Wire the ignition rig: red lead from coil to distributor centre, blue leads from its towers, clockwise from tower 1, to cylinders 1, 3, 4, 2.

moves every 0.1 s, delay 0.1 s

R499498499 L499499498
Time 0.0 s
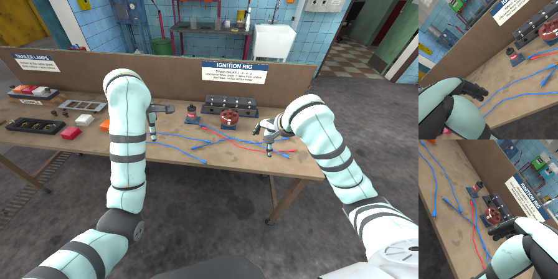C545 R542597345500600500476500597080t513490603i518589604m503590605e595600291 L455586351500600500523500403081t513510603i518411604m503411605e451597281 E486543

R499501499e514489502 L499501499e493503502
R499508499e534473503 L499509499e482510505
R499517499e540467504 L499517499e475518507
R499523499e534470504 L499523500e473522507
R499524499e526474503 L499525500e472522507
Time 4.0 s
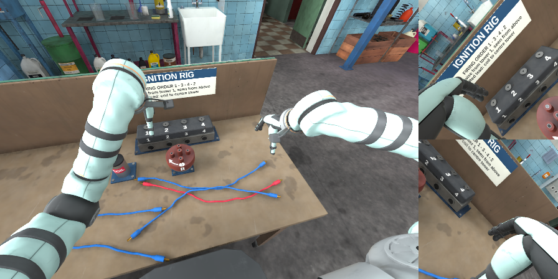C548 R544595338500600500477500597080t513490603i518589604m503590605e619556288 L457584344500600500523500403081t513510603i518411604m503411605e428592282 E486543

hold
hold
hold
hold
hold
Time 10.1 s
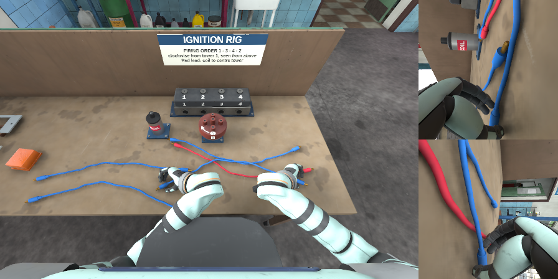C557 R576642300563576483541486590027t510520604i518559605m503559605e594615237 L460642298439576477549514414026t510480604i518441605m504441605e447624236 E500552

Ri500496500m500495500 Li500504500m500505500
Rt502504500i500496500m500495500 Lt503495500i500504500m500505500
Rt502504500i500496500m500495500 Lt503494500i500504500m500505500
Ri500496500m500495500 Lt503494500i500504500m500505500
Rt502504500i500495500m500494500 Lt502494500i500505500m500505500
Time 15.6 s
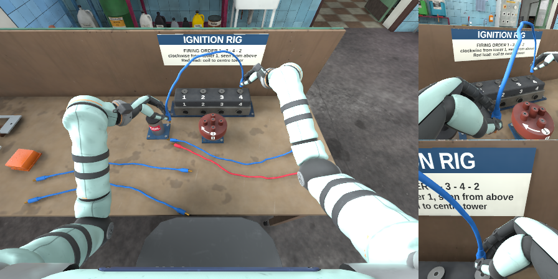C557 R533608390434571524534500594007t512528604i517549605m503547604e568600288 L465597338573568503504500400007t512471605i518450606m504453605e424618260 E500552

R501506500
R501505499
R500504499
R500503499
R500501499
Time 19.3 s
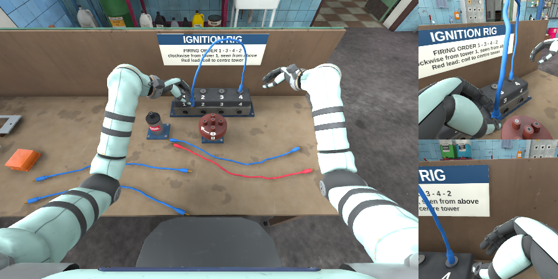C557 R552600376430569520527499596022t513522604i518556606m503557605e583604278 L486600358564574481471500404007t511471605i518451606m504452605e429605284 E500552

R492491453500494503500 L525507509501506501500e508489513
R489494453500494502500 L522511501501503501500e507496506
R488495454500494502500 L521513496e503500501
R488496457500495503500 L518512494t502485495i499510496m500506497e503502498
R489496461500495503500 L514509494t502488496i499508497m500505497e502502498
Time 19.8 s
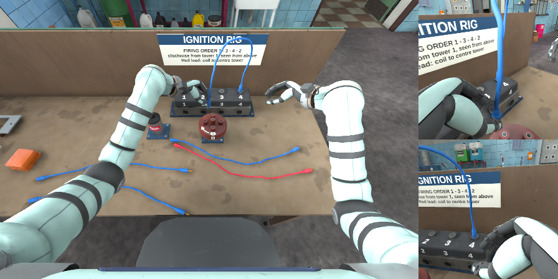C557 R547597351426566514518499598021t513522604i518556606m503557605e588611262 L499607359561576478466500406007t512471605i518451606m504452605e431603287 E500552

R491496470 L508504496
R494497479500497501500
R496499489 Lt502487496
hold
hold
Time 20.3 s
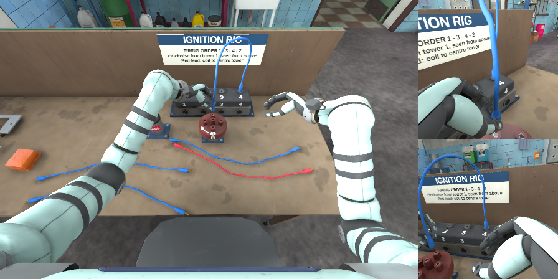C557 R545596342424564511514500599021t513522604i518556606m503557605e590613256 L501608359562576478466500406007t512472605i517451606m504453605e432603287 E500552

hold
hold
hold
L499498498
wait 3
L500502499500502498500
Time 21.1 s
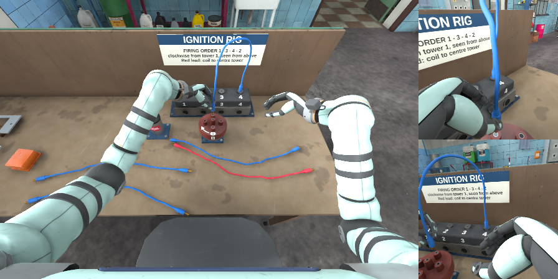C557 R545597342424564511514500599021t513522604i518556606m503557605e590613256 L501608358562576478466500406007t512472605i517451606m504453604e431603287 E500552

L499505500501502497500
L499505501501502497500
L499504500501502497500
L499503499
L499503499
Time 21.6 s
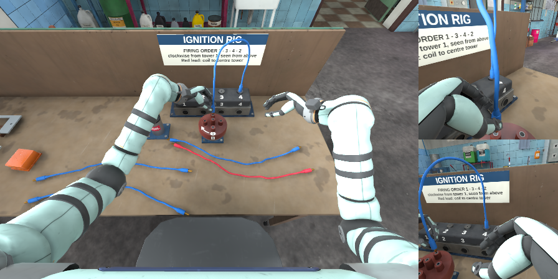C557 R545597342424564511514500599021t513522604i518556606m503557605e590613256 L501611359565573477463503407007t512472605i517451606m504453604e432604285 E500552

L499503499
L499503499
hold
L500500499t501486496
Lt501484495i500509497
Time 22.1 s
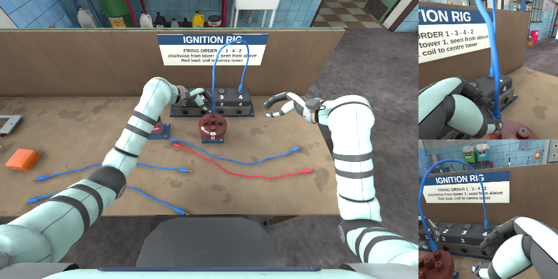C557 R545597342424564511514500599021t513522604i518556606m503557605e590613256 L501612359565573477463503407007t512472605i517451606m504453604e432605285 E500552

Lt501483494i500510496m500506497
Lt501482493i500511495
L500500499t501479491i499514494m500507496
L500503498t502473487i499518492m500509495e497499501
L500506498t503472487m500510495e494499501
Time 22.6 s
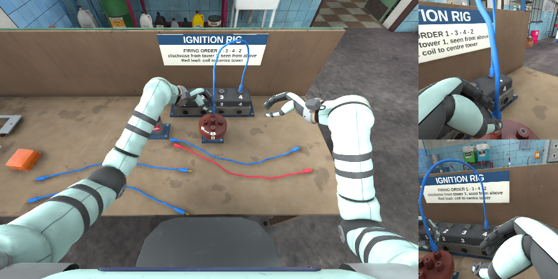C557 R545597342424564511514500599021t513522604i518556606m503557605e590613256 L501613359565573477463503407007t512471605i518451606m504453604e431604285 E500552

L500508498i496519491e495499500
L502509499i491518491e497500500
R501499500 L503510499i491520491
L503510499
L503509498t502474488i496521491m501504499
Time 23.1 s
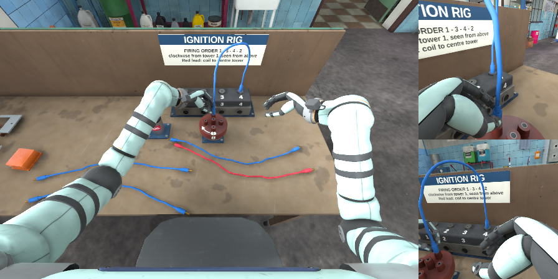C557 R545596342424564511514500599021t513522604i518556606m503557605e591613257 L501615359565572477463504407003t515468604i520449606m503457602e430604286 E500552

hold
hold
hold
hold
L502509498
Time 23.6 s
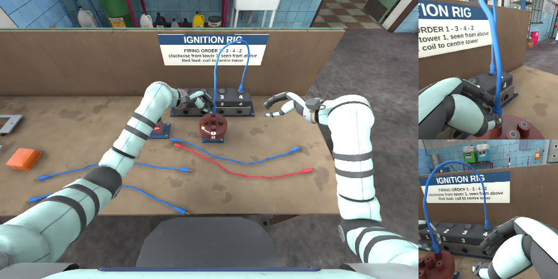C557 R545596342424564511514500599021t513522604i518556606m503557605e591613257 L501616360565572477463504407000t516467604i522448607m504460601e430604286 E500552

L501511498
hold
L502508499
hold
hold
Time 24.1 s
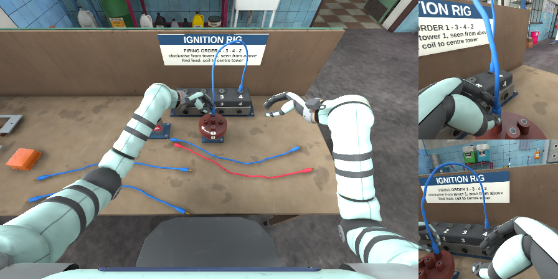C557 R545596342424564511514499599021t513522604i518556606m503557605e590613257 L500617359565572477463504407000t515466603i523447607m504460601e429605286 E500552

hold
L502504500
L502501500
L502499500
L502497501
hold
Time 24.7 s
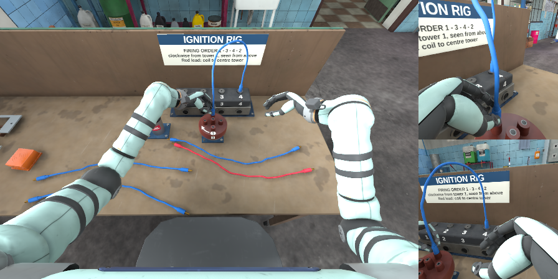C557 R545596342424564511514500599021t513522604i518556606m503557605e590613257 L500616359565573477463503407000t513467604i522448607m504460601e429604286 E500552

L501498500
hold
hold
R504499497500500497500t500497500i499503499m500503500 L501499500t502487495i496511496
R509498495500499494500 L501500500t501500500i501500500
R514498493501499490500i500502500 Lt500501500i501499500m500499500
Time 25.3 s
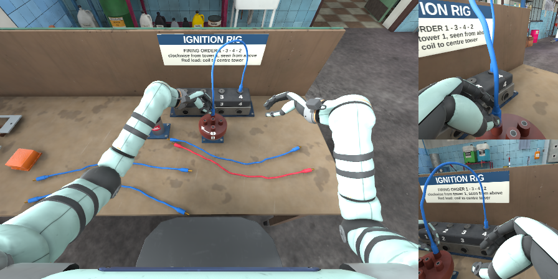C557 R546596341426567511514499599024t513521604i518557605m503558605e593612256 L500616359564573477463503407001t512467604i521448607m504460601e429604285 E500552

R518498491502499486500 L500499500t500501500i501499500m500498500
R521498489502498484500e519489496 L494495502t500501499i500498499m500497500
R523497487502498483500e519489495 L485490504500500501500t500502499i500497499m500496500
R522499486502498482500e518489494 L475484507501500503500t500507500i498494499m500489502
R519502486501498482500e516490492 L469479509503499505500t500508501i497496500m500488503
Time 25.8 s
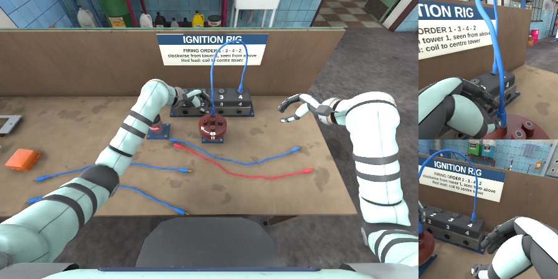C557 R558596335448584511510492599027t513519604i518559605m503560605e603606253 L495613360563574477463503407007t513470603i522445606m504457601e425602287 E500552

R516505486501498482500e512493490 L467476509505499509500i497499500m500490503
R515509485502498482500 L468475506506499513500i497501500m500494502
R513513484502498483500 L475479497507499515500
R512515484502498483500 L483483486508499516500t500502500i499499500m500497501
R511516485502498482500 L489487475508499516500t500503500m500496500
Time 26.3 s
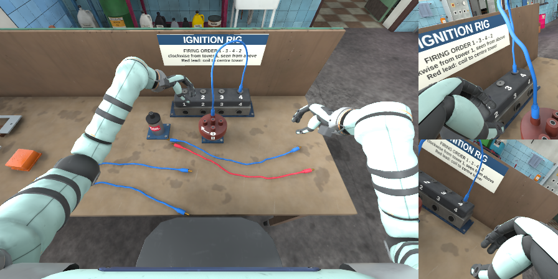C557 R568602328478597513502487599027t513519604i518559605m503560605e607605244 L480602363546588487464505407021t513478604i518443606m504444605e414595289 E500552

R511517486502498482500 L493491467507499516500
R511518487502498482500 L495493462507499516500m500498500e487501492
R510517488501498483500 L497494461507499516500
R510518488501498483500 L497497462507499516500
R511519488502498482500 L497501463507499516500
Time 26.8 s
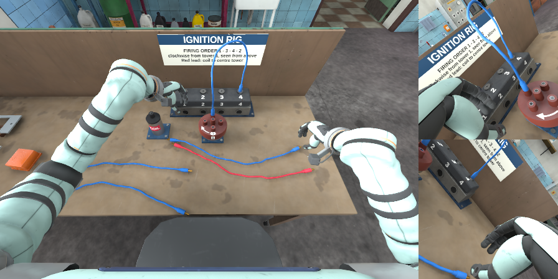C557 R575613321511598516493484599027t513519604i518559605m503560605e608605234 L475599345517598503465509407026t513480604i518441606m504441605e406595286 E500552

R510519487502499482500 L496507466507499516500
R509520487502499483500 L495514471506499516500
R509522487502498483500 L494521477506498516500
R509522486502498483500 L494527482507499516500
R509522485502498483500 L495532487507499516500
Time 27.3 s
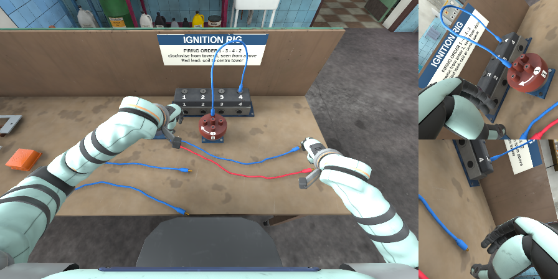C557 R582625315542588521485484598027t513519604i518559605m503560605e608605222 L471607330487598517465511407027t513480604i518441606m504441605e404598281 E500552

R508520486502499485500 L495534492507499516500
R506515489501499488500 L496533499507499516500
R504510493501499492500 L498533506507498516500
R502505496500500496500 L500531512507498515500e510500507
R500500498500500499500 L500527515507499514500
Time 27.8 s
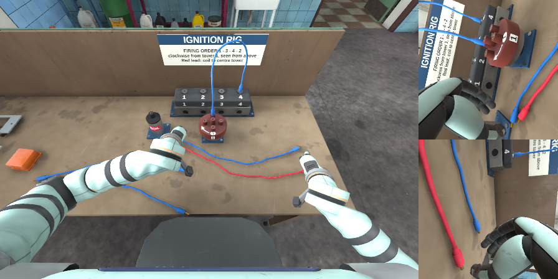C557 R586634309560576524479486597027t513519604i518559605m503560605e608603216 L469625330457586529463513408027t513480604i518441606m504441605e408602279 E500552

L500520513505500511500
L501513509503500507500
L500505504502500503500
hold
L499499499
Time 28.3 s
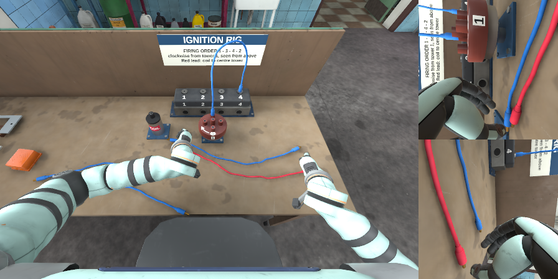C557 R586634309560576524479486597027t513519604i518559605m503560605e607603216 L468634336445576535462514409027t513480604i518441606m504441605e411602282 E500552

hold
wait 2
R500505500 L500505500t500499500i500501499m500501500
R500511500 L500512500
R500513500500499500500 L500514500
R500513500 L499513499
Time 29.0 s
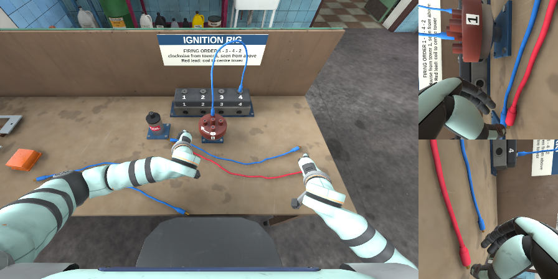C557 R586637309560576524479486597027t513519604i518559605m503560605e607603216 L469638336445576535462514409025t513480604i518442605m504441605e412602281 E500552

R500512499 L500511499e501500502
R499510499 L500510499e501499503
R499505499 L499505499
hold
L499501500
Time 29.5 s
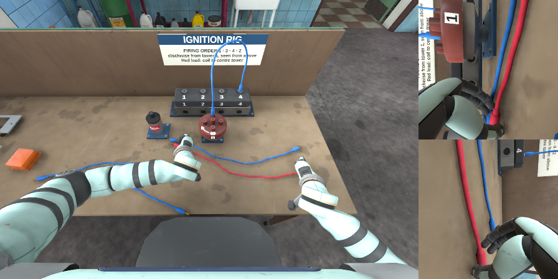C557 R586642309560576525478486597026t511520604i518559605m503560605e607604216 L469642336445576535462514409024t511478604i518442605m504442605e412602282 E500552

Rt502502501i500497500m500497500 Lt502499500i500501500m500503500
Rt502504501i500495500m500495500 Lt502497500i500503500m500505500
Ri500495500
Rt502505500i500494500m500495500 Lt503496500i500504500m500505500
Rt502506500i500494500m500495500 Li500504500m500505500
